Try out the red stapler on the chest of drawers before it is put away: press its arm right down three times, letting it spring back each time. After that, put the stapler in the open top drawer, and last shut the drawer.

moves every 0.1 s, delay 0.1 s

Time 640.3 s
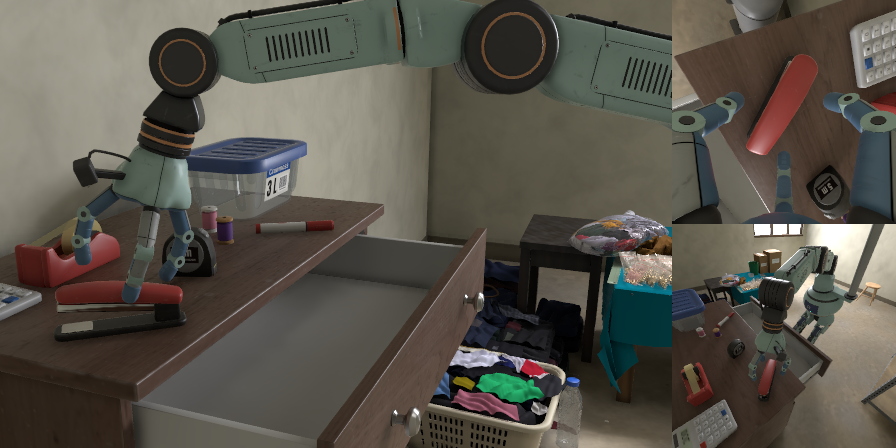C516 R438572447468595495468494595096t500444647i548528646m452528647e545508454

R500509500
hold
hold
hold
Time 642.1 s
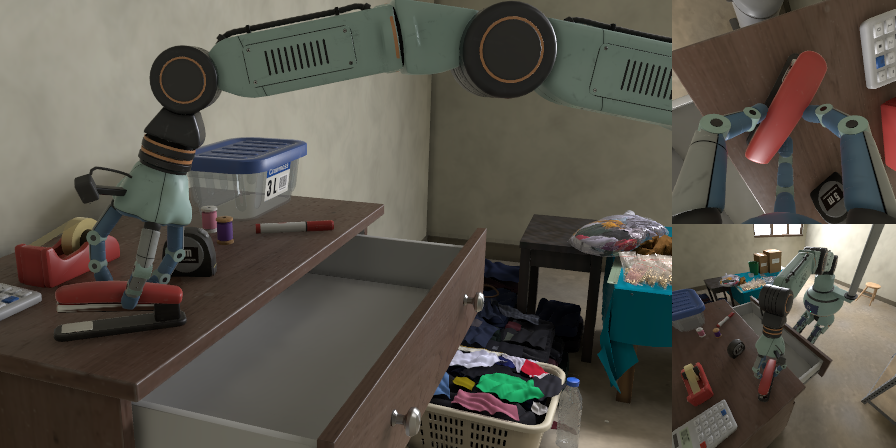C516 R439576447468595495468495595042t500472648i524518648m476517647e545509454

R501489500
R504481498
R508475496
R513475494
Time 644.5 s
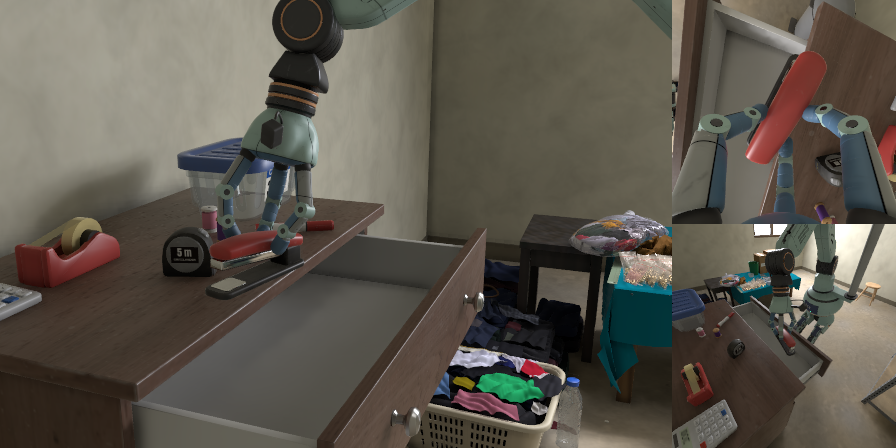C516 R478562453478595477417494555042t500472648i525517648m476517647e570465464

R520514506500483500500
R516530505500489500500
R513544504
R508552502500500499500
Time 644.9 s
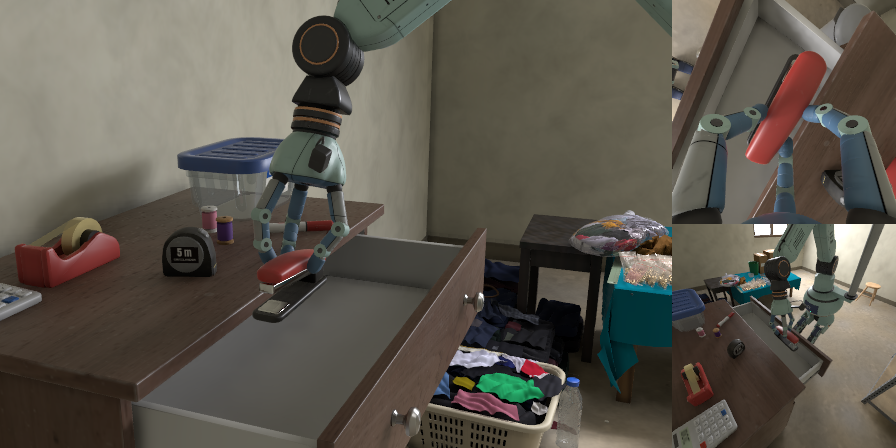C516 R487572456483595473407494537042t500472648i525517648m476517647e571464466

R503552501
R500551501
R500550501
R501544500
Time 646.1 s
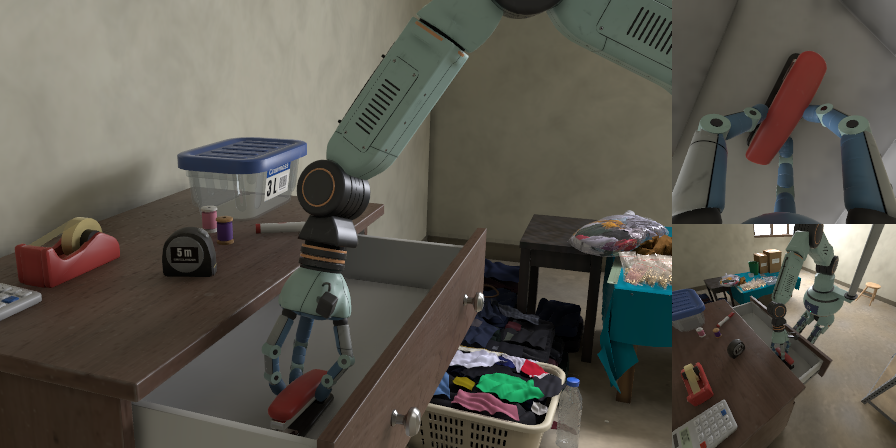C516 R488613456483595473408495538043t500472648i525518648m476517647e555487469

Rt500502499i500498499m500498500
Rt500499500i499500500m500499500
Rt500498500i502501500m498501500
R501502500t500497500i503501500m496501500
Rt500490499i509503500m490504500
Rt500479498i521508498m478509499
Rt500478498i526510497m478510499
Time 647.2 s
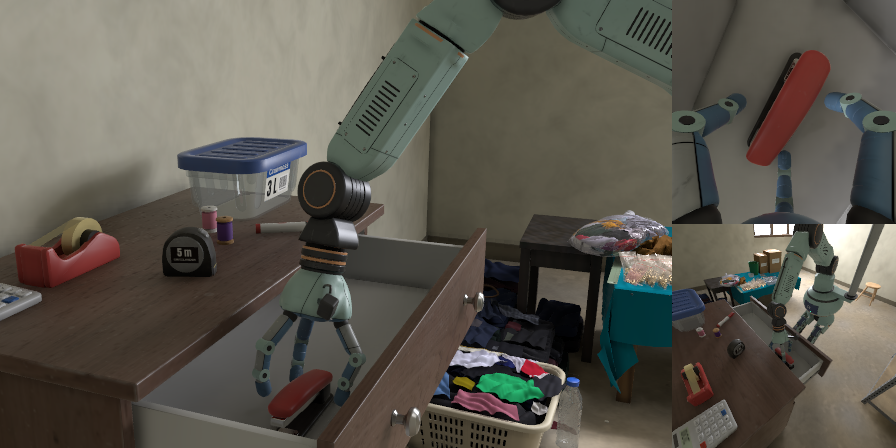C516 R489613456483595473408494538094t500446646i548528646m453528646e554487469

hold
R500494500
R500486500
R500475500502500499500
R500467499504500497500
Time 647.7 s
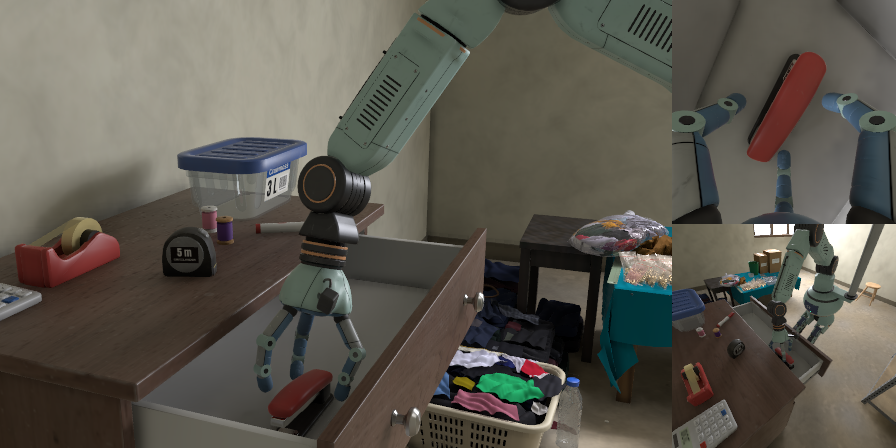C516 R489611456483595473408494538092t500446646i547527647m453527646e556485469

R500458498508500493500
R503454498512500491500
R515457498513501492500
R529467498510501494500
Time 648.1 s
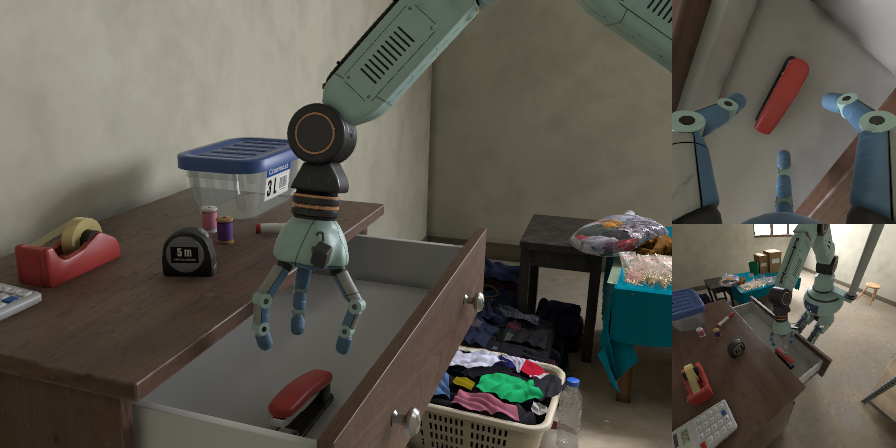C516 R489593456491598484407498537092t500446646i547527647m453527646e561475464

R541481499506500496500
R549494499502500498500
R552499498
R552500498
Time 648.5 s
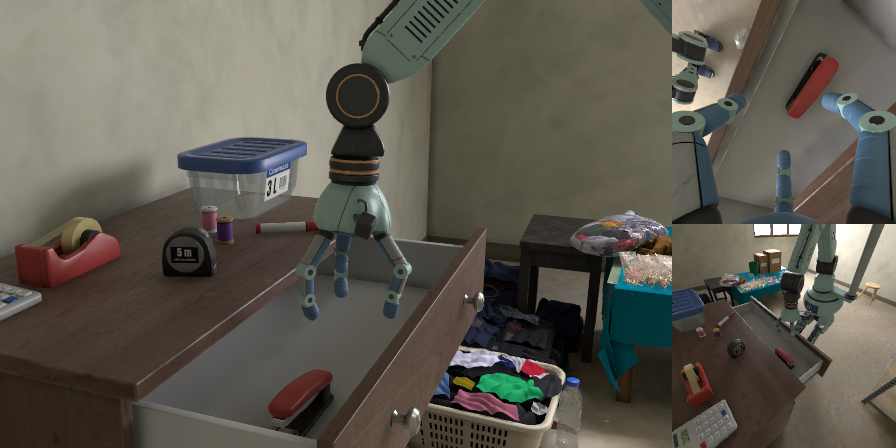C516 R506584456496600494407499538092t500446646i547527647m453527646e573462462

R551500498500500500500
R550503498
R545514499500500501500
R536527499500500501500
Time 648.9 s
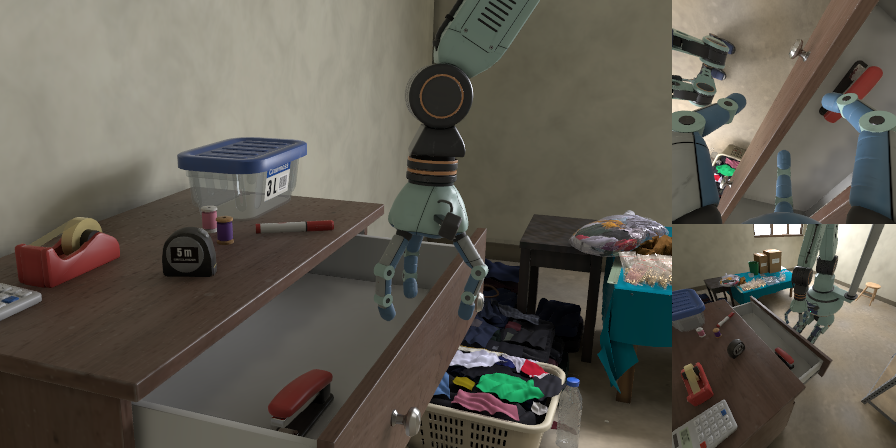C516 R529584455495600494408498538092t500446646i547527647m453527646e585453462

R521538499500500502500
R506544500500500502500
R496538502500501503500
R490527504501501503500
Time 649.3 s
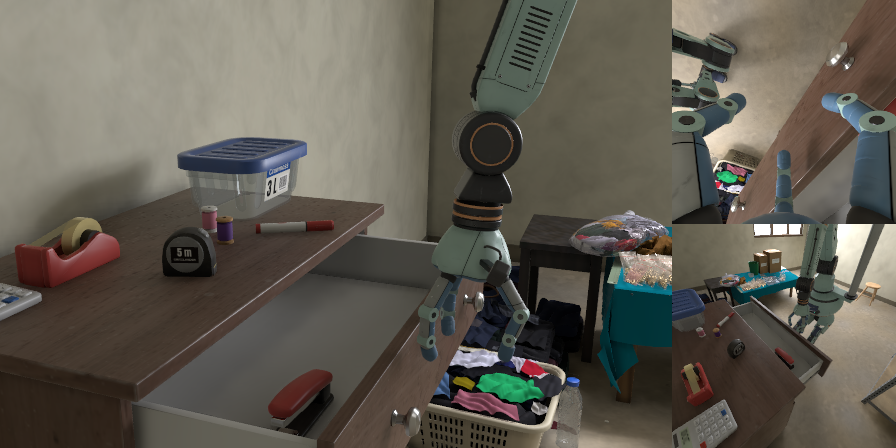C516 R539600455492600494408495538092t500446646i547527647m453527646e578458462

R485514507501500503500
R478504509501500504500
R472500512501500505500
R462500515501501507500i500505500m499505500
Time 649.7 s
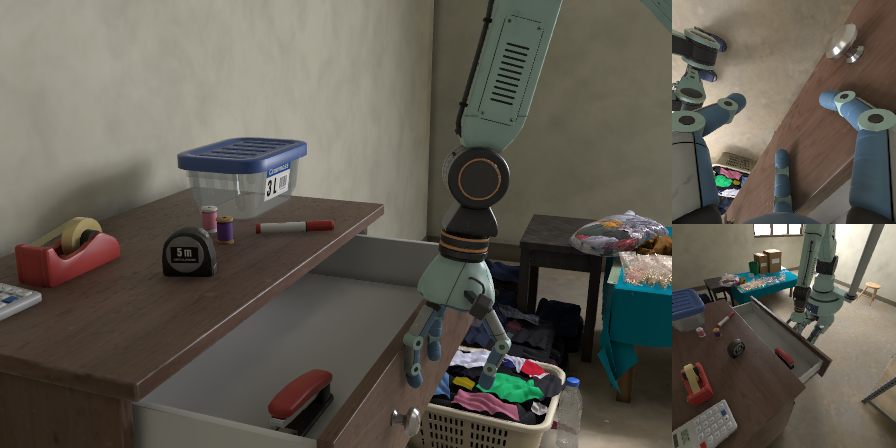C516 R533607457488599495408491539088t500446646i548521647m454521646e571464463

R455500517501501508500i499509500m497507500
R452499518502501509500i499511500m497508500
R452499518502501510500i499512499m497512500
R452498519502502510500i500513499m497513500
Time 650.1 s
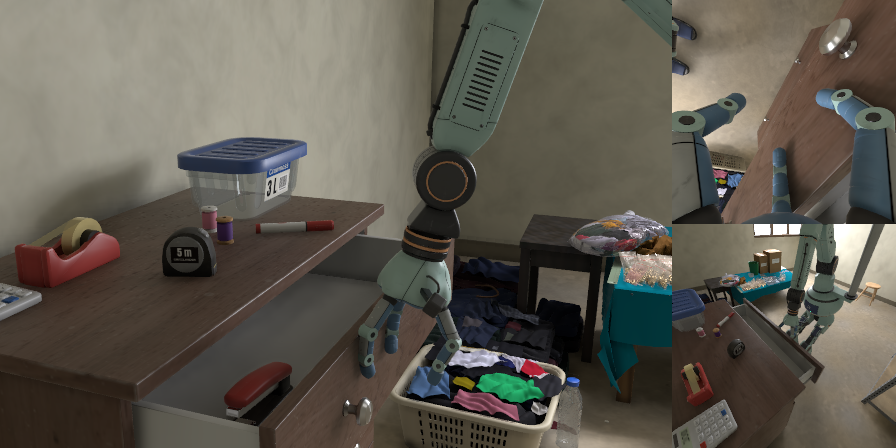C516 R517608464477597498410480539087t500446647i547519647m454519647e567468466

R452497519502502510500i501511499m496511500
R453497518502501510500i502512499m497512499
R458497517502501509500i501513499m498512499
R464497514501501508500i502513499
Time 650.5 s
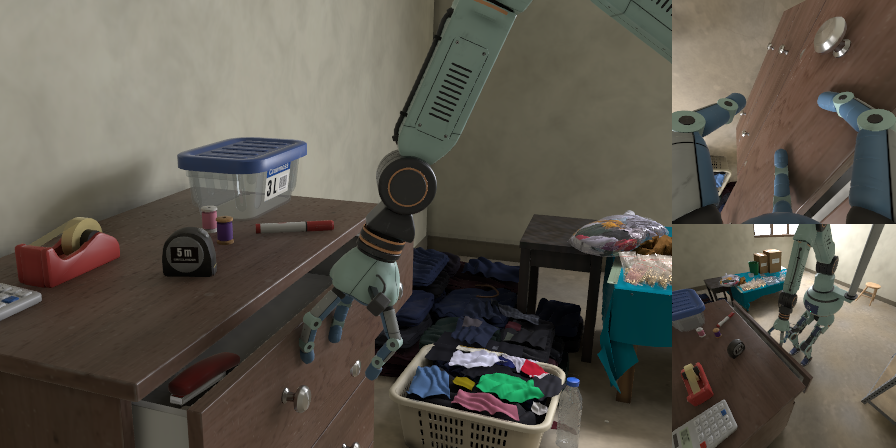C516 R498608471465593501414467540089t500446647i546523646m453522647e563474468

R472497511501501505500i502514500m498513499
R478496509501501503500m499513499
R481497508i503512500
R482497508501500503500
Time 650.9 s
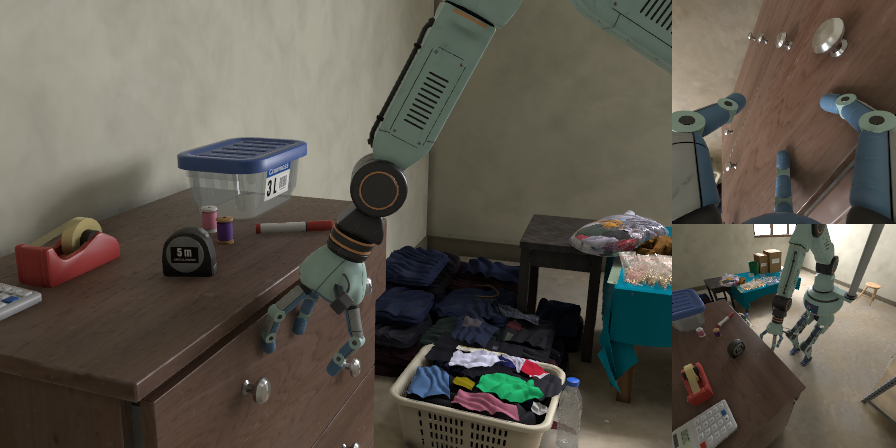C516 R487608476459591503417461540091t500446647i545526646m453527646e560478470

R482497508i503512499
R485497507
R488497505i503512500m499511500
hold
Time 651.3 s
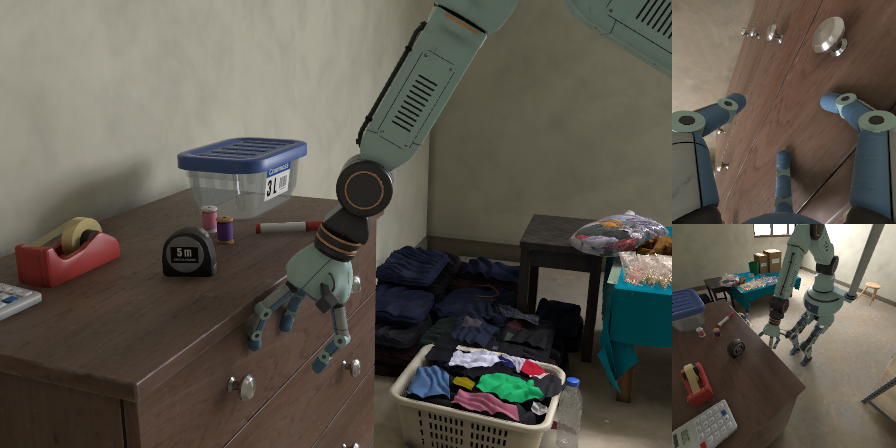C516 R482608478458590504417460539091t500446646i546525646m453525646e559481470

Ri502515499m498514500
Ri501516499m497516500
R490497501t500495500i505519498m491520499
R494495499t500483500i517526496m478528497
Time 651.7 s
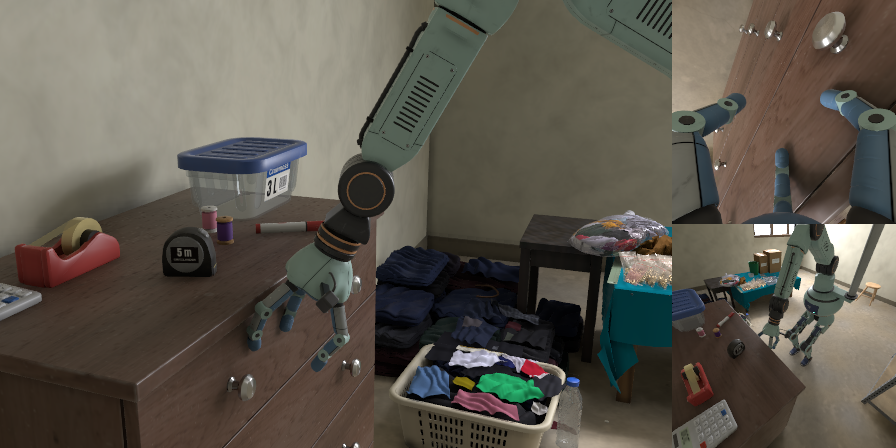C516 R482608479457590504417459538089t500446646i549524647m455523646e559481471

R501493496t500472500i527532494m468534494
R510488492498501499500t500479500i529534491m466534491
R518485489498500498500i527531487m471531486
R527483487498500498500t500497500
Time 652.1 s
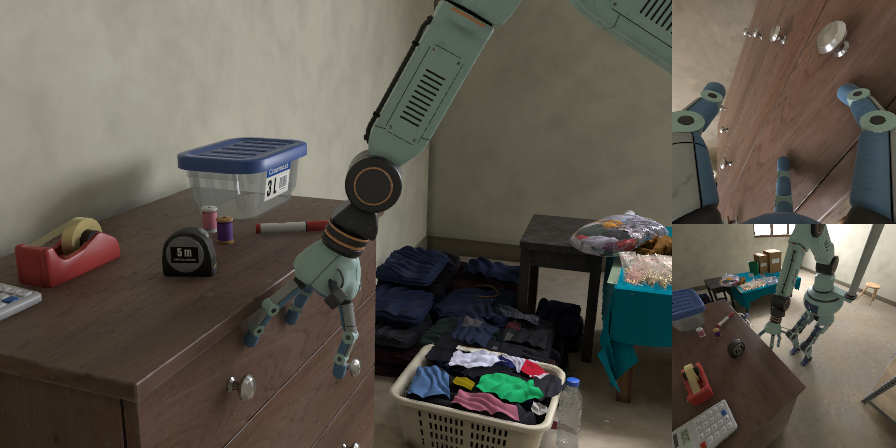C516 R485607477458591504417460539129t500424647i562535648m439535649e561477470

R535483484498500497500i507512492m495504496
R535483484498500497500t500499500i500502499m508489507
R529487486499500497500i492485509m511485510
R521491490499499497500t500501500i491481510m509486508
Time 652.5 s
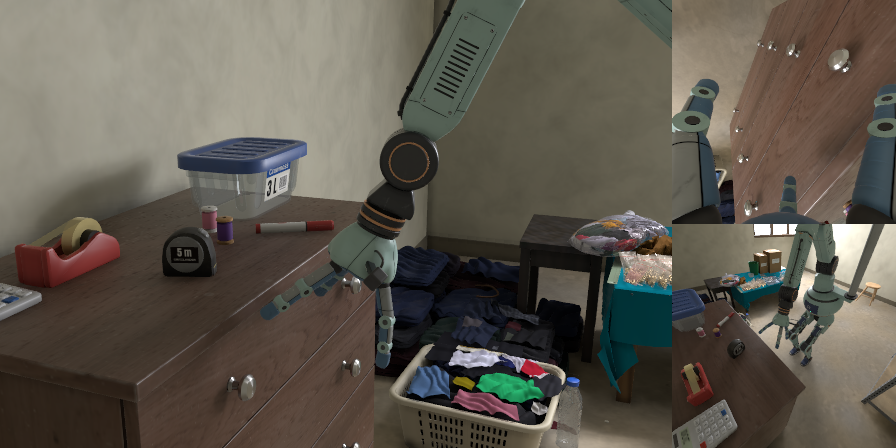C516 R500599471461592501416464540142t500417647i581561637m420556639e569467468

R514494493i491485508m505491504
R507498496i495492503
hold
Ri500498500
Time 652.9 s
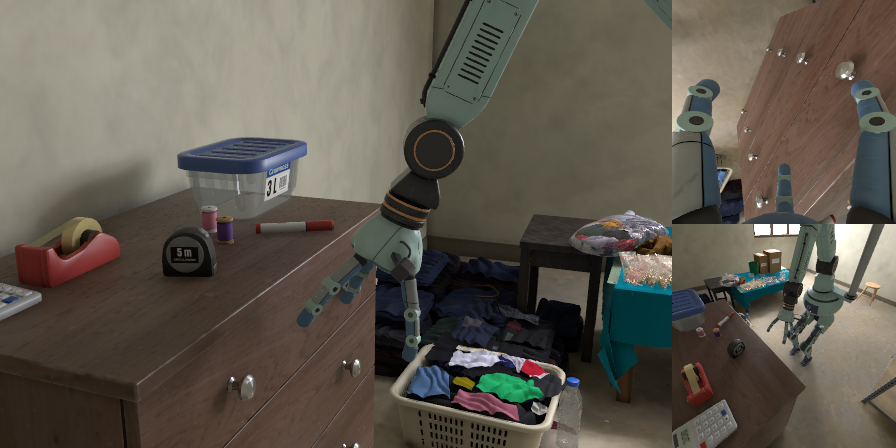C516 R506596468463593500415466540142t500418647i572544646m429542647e573463467

hold
R500499500
hold
hold
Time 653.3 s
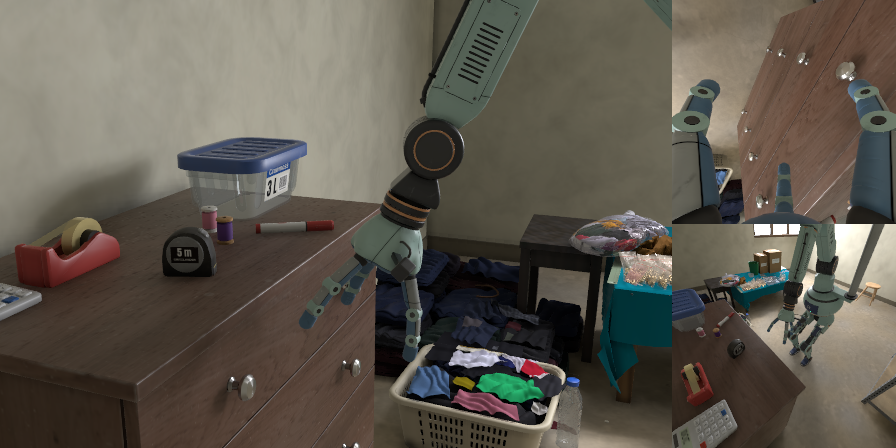C516 R506596468463593500415466540142t500418647i571541647m429541647e573463466

hold
hold
hold
hold
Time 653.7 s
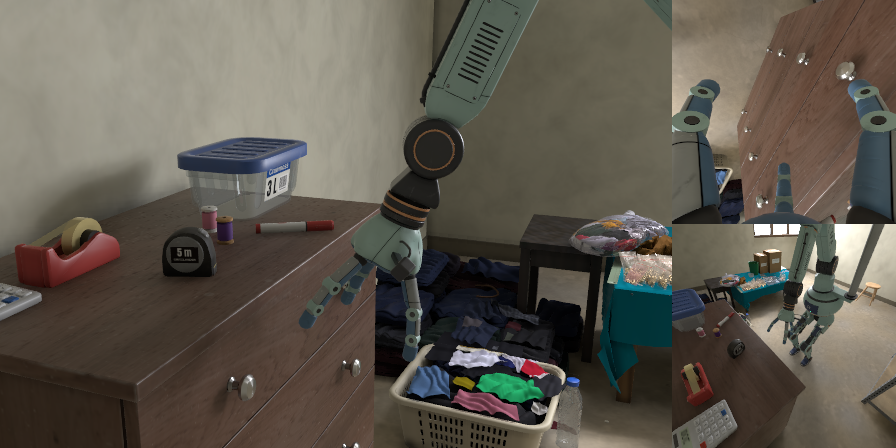C516 R506596468463593500415466540142t500418647i571541647m429541647e573463466

hold
hold
hold
hold
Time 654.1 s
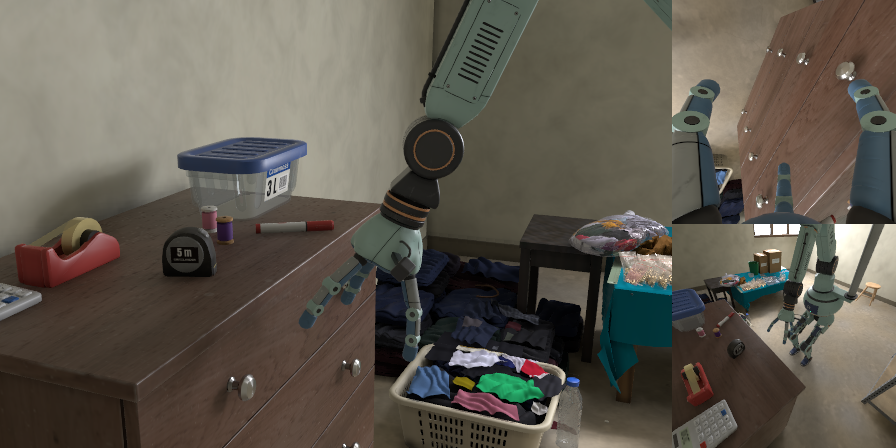C516 R506596468463593500415466540142t500418647i571541647m429541647e573463466

done
